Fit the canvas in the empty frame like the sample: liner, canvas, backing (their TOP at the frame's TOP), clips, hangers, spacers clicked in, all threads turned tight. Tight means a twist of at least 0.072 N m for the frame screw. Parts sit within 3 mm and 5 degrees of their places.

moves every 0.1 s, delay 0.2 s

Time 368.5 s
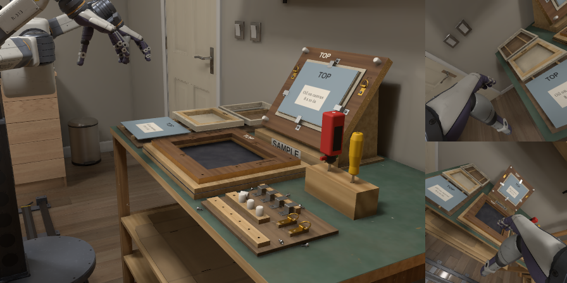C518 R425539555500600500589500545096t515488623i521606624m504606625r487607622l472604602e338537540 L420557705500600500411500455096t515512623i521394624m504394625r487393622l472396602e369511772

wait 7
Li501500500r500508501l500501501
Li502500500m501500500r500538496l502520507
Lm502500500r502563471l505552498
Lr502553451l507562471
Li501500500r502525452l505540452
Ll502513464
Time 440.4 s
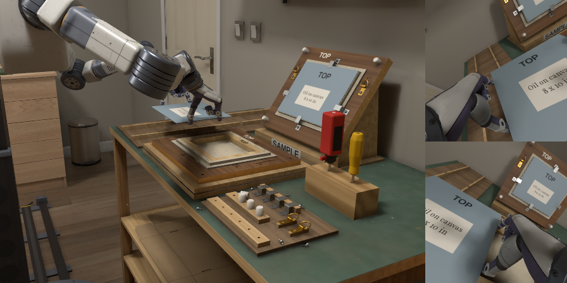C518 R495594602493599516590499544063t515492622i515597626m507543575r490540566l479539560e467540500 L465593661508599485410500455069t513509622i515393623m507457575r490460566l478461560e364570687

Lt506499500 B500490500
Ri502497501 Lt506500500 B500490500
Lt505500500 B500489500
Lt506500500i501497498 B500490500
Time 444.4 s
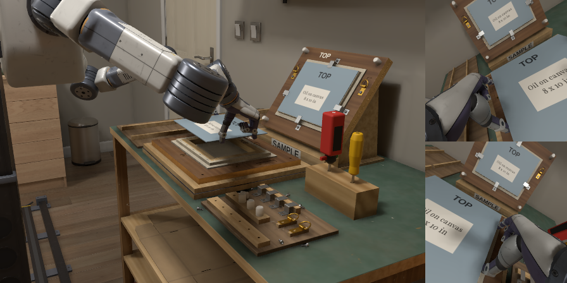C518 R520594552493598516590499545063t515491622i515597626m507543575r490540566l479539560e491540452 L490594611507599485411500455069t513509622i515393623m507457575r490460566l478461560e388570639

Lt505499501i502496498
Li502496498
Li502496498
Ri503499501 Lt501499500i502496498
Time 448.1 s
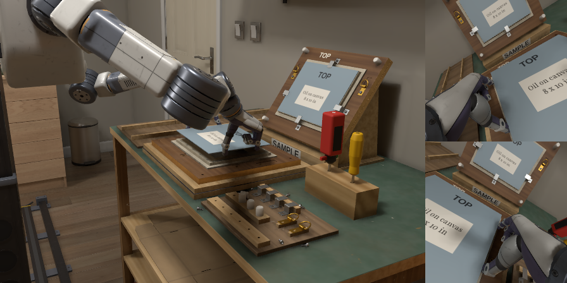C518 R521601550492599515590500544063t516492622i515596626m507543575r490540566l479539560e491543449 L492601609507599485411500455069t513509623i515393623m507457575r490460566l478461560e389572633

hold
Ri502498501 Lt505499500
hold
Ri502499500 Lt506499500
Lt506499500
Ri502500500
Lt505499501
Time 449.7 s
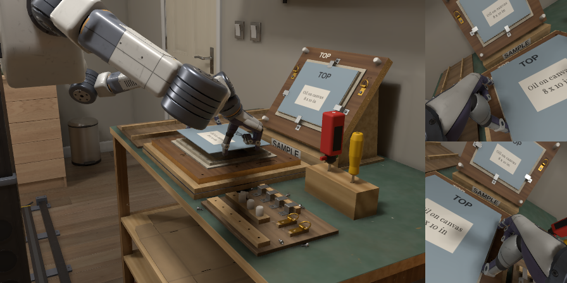C518 R521601550492599515590500544063t516492622i516597626m507543575r490540566l479539560e491543449 L492601609508599485411500455069t513509623i515393623m507457575r490460566l478461560e389572633

Ri502499500 Lt506500500
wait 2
Lt504499500
Lt506499500
Ri501498501
Lt505499500
Ri501497501 Lt506499501
Lt504499501
Lt506499501
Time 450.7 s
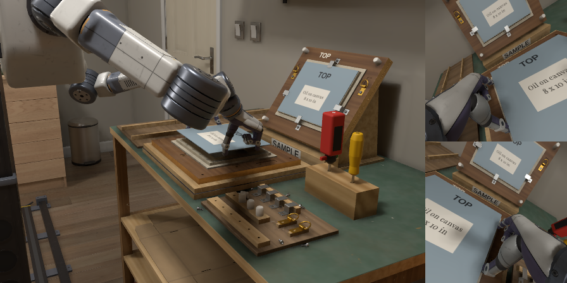C518 R521601550492599515590500544063t516492622i515597626m507543575r490540566l479539560e491543449 L492601609508599485411500455069t513509622i515393623m507457575r490460566l478461560e389572633

Lt504499500
Ri502499500 Lt506500500
hold
Lt504499500
Lt506499500
Ri502498501
Lt505499500
Ri502497501 Lt506499501
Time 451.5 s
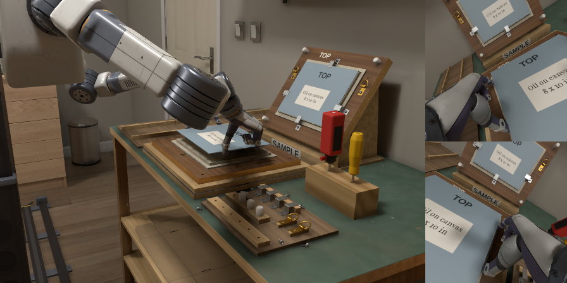C518 R521601550492599515590500544063t516492622i515597626m507543575r490540566l479539560e491543449 L492601609507599485411500455069t513509622i515392623m507457575r490460566l478461560e389572633

Lt504499501
Lt506500501
Lt504499500
Lt506499500
hold
Lt504499500
Lt506499500
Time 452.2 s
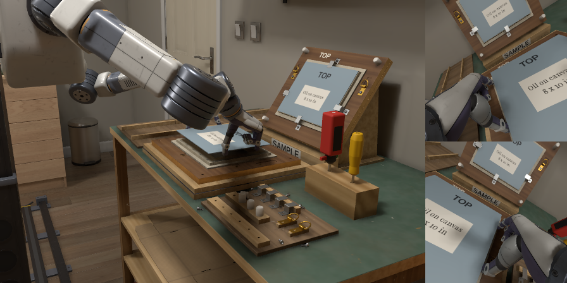C518 R521601550492599515590500544063t516492622i515596626m507543575r490540566l479539560e491543449 L492601609507599485411500455069t513509623i515392623m507457575r490460566l478461560e389572633

Ri502498501 Lt505499500
Lt507500501
Lt506500500i502496498
Ri502499500
Lt504499500i502496498
Ri502500500 Lt505499501
Lt501499501i501496498
Lt506499501i501496498
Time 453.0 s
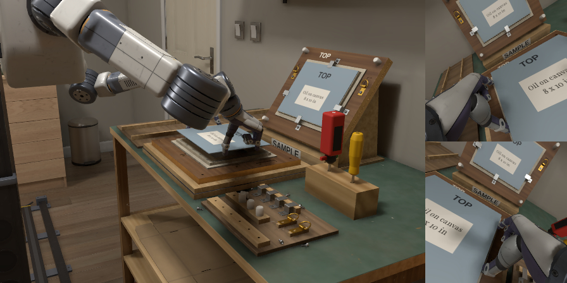C518 R521601550492599515590500544063t516492622i516597626m507543575r490540566l479539560e491543449 L492601609507599485411500455069t513509622i516393623m507457575r490460566l478461560e389572633

Lt502499500
Lt507500500
Lt506499500
Lt502499500
Lt506499500
Lt502499500
Lt507499501
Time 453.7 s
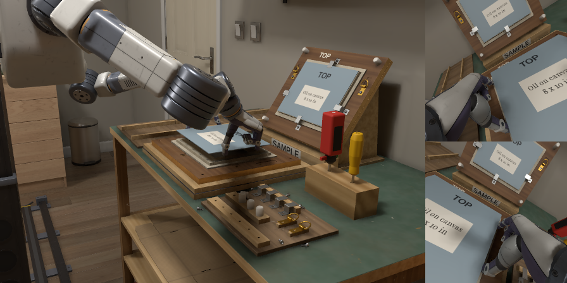C518 R521601550492599515590500544063t516492622i516597626m507543575r490540566l479539560e491543449 L492601609508599485411500455069t512509622i515393623m507457575r490460566l478461560e389572633

Lt506499501i502495498
Lt505499500
Lt507499500i502495497
Lt504499500
hold
Lt506500501i501496498
Ri501498500 Lt505500501
Lt506500500
Lt505499500
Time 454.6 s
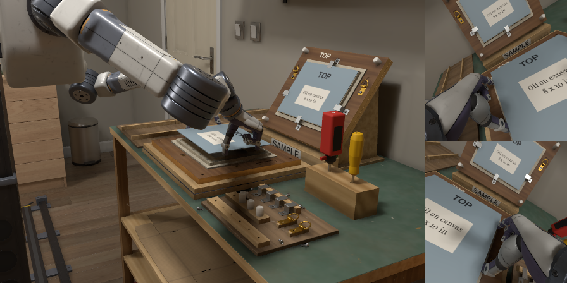C518 R521601550492599515590500544063t516492622i516597626m507543575r490540566l479539560e491543449 L492601609508599485411500455069t512509623i515392623m507457575r490460566l478461560e389572633

Lt502499500
Ri502498501 Lt506499500
Lt502499500
Ri502497501
Lt506500501
hold
Lt507500500
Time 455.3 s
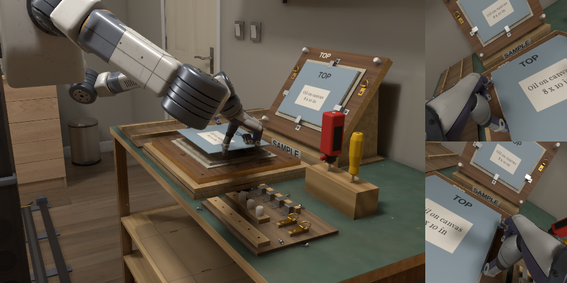C518 R521601550492599515590500544063t516492622i515596626m507543575r490540566l479539560e491543449 L492601609508599485411500455069t511509622i515393623m507457575r490460566l478461560e389572633

Lt504499500
Ri502497501 Lt504499500
hold
Lt506499501
Lt506499500
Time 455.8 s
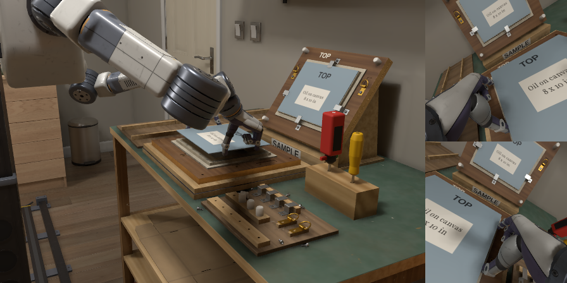C518 R521601550492599515590500544062t516492622i516596626m507543575r490540566l479539560e491543449 L492601609507599485411500455069t512509623i515393623m507457575r490460566l478461560e389572633

Ri502498501
R499502503 L500503498
R500508503501498499500i502498500 L499509497500499499500t504499501
R500511503i502499500 L499512497500498499500t505499501
R499509503500498499500i501500500 L499510497t506499500
R498507502 L500508498t506500500
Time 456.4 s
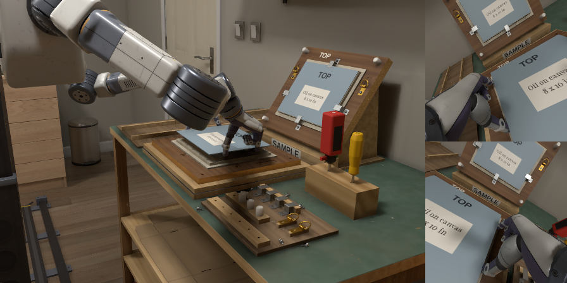C518 R521603550493599516590499545062t516491622i516595626m507543575r490540566l479539560e491543450 L492603609508599485411500455069t513509622i515393623m507457575r490460566l478461560e388572632

R498507502 L501508498t506500500
R498506502i502499500 L501506498t504499500
Lt506499501
Ri502500500 Lt505499501
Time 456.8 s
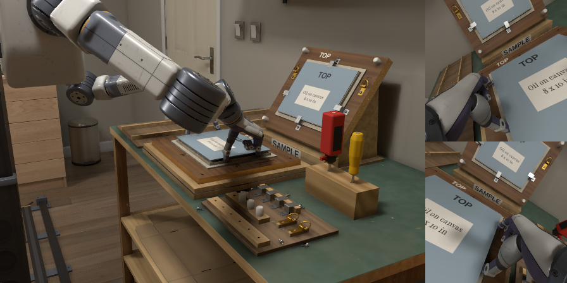C518 R522606550494599515589499546063t516492622i515597626m507543575r490540566l479539560e491545450 L491606609509599485411501454070t513509622i515393623m507457575r490460566l478461560e387573631

Lt501498501
Ri502499501 Lt505499500
Ri502498501 L500503498500500499500t502498500
Lt506499500
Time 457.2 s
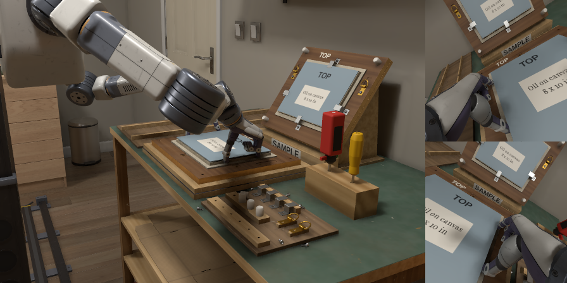C518 R522607550494599515589498546063t516492622i515597626m507543575r490540566l479539560e490545450 L491607609508598485411500454070t512510623i515392623m507457575r490460566l478461560e387573631

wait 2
Ri502499500 Lt502498501
Lt505498501
Lt506499501
Ri503499501 Li502496498
R499500501 L499502500t504498500
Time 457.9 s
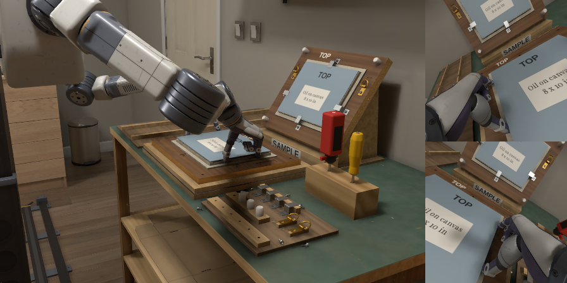C518 R522607550494599515589498546063t516492622i515597626m507543575r490540566l479539560e490545450 L491607609509598485411501454070t513510622i515392623m507457575r490460566l478461560e387573631

R501499498 L498501502t506498500
R501490497 L498493503t505499500
R501480497i501499500 L498481504i500497498
R501472498t499498501i500500499 L499472503i499500500
R501470499t497497501i499504499e506485496 L499470501t501501501i499501500
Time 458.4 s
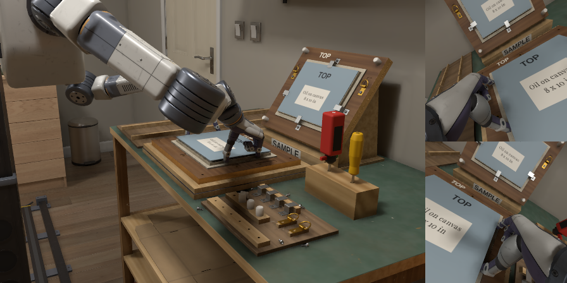C518 R522606549494599515589499546063t518492622i517596626m507543575r490540566l479539560e490544449 L491606610509598485411501454069t516509622i517393623m507457575r490460566l478461560e386573632

R500476499t497497500i498509498e506486497 L500476500t498503501i499501500
R500484499i498508498 L500484501t498503500
R500492500 L500492500t500503499
L500496500t499501499
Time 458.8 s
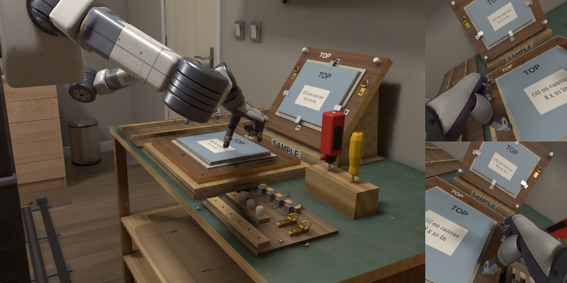C518 R522594549494599516589498546068t516489623i517601625m507543575r490540566l479539560e493539447 L490594610509598485411501454069t518510623i516394623m507457575r490460566l478461560e389571634

R500499500i500503499
L500500500t498500500
hold
hold
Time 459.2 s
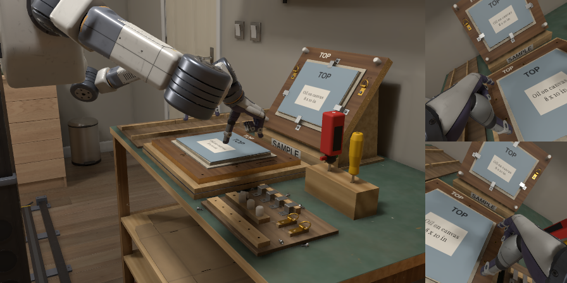C518 R522592549493599515589499546069t515488623i515602625m507543575r490540566l479539560e493538447 L490592611509598485411501454071t516512623i515394623m507457575r490460566l478461560e389570635

hold
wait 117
R501501495499508500500t500518502i500489502 L492496508501502500500t500496502i500504502
R502502490498517500500i500488502 L482492516502505501500t500489502i500511502e482488519
R503503485498526500500t500515501i500488501 L472488526503508501500
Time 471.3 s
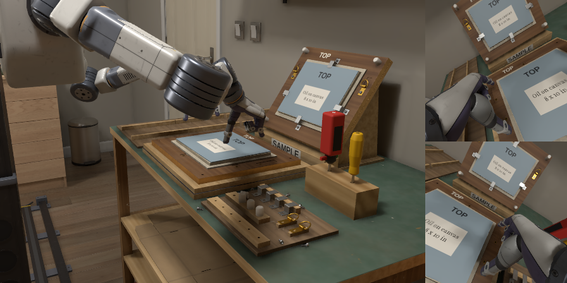C518 R522592549493599515589499546071t515488623i515605624m507543575r490540566l479539560e493538447 L490592611509598485411501454072t515512623i515394623m507457575r490460566l478461560e389570635

R503503482497532500500t500511500 L465485532504510501500t500489500i500511499
R504503480496534500500t500513500 L462484533504511501500t500491496i499510493
R505504479495535501500t500514500i500495499 L462483534504511502500t500489490
R505505479496536501500t500511500i499492499e502512519 L463483533504511502500t501488483i501511484
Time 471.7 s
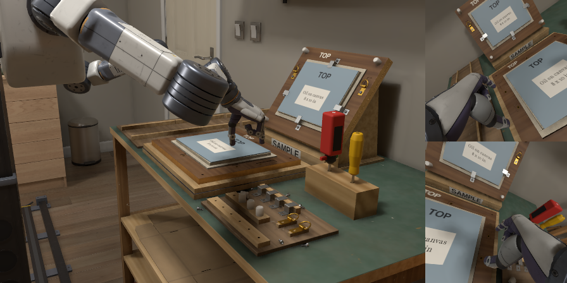C518 R524593543498599514599500514043t515507625i515589627m507543575r490540566l479539560e492541449 L480588620507599488407502463054t515500625i515407625m507457575r490460566l478461560e378564644

R505505479496536501500t500509500i499491500e502511519 L463484533504511502500t501490486i502511488
R505504478496536502500t500507500i500489500e501511518 L462484534504511502500t501489491i502510491
R505504477496535503500t500502500i500488500e500511517 L463484534503511502500t501490497i501509498
R506506477496534503500t500502500i500488500e499510515 L467486530503510501500t501488499i501511500
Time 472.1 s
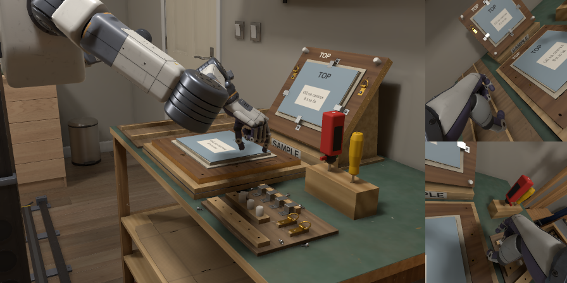C518 R526595534503600509593501463025t515522625i515582625m507543575r490540566l479539560e492546456 L464581634503600494402502479030t516485609i516423610m507457575r490460566l478461560e360549656

R506508479497531503500t501505499i501495499m500500499l500500499e506498511 L473488524503508501500t500500499i500501499m500500499r500500499l501500499
R506512479497527502500t500502500i500496500m499500500l501500500e510488506 L480491517502506501500t499502500i500504500r500501500l501500500
R506515478497523501500t500505499i500493499m500500499l500500499e508488501 L487494512501504501500t500496500i500505500r500500501
R505518481498516501500t500498500i500498500m500501500l501500500e502495498 L493497507t501491500i501504500r500500501
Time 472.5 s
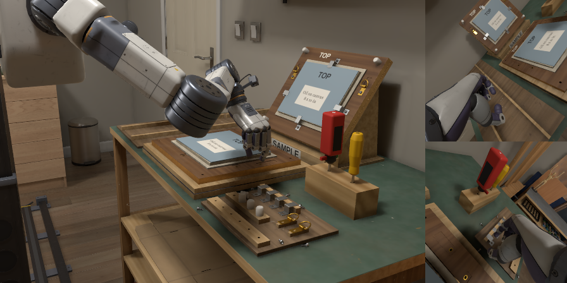C518 R528597524501600503565501424014t515527625i515569626m507543574r490540566l479539560e493549462 L449575647501600499400501493014t517474606i517433608m507457574r490460566l478461560e344527661

R504519485499508501500t500498500 Lt501495500m500500501
R502516490500503501500i500502500m500500501 Lt501499499i501505498m500500499r500500498l500500499
R501511494500502501500 Lt500500501i500502500m500500501r500500499l500501500
R501505497 Lt500498500
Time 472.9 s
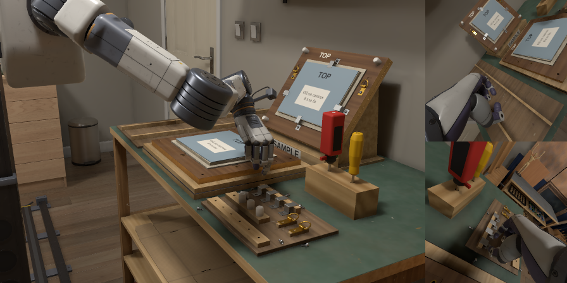C518 R530604516500600500545500411012t515528624i516566625m506544574r490540566l479539559e494547461 L446573650500600500400500497008t517470606i518436607m507457574r490460567l479461560e340518662

Lt500499499i500501500m499500500
Lt501495497i501506498m500500497r500499498l500499498
Lt500499500i500501500m500499500r500500501l500499500
Li499498501r500500501
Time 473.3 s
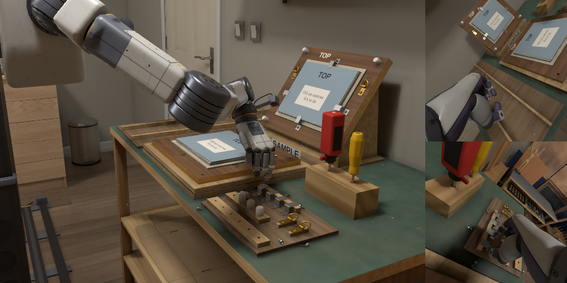C518 R531607515499600500543500410013t515527624i515567625m507543575r490540566l479539559e493547461 L446573650500600500400500497006t518469606i518439607m506457574r490460566l479461560e340518662

Lm500500502
hold
hold
R500505500
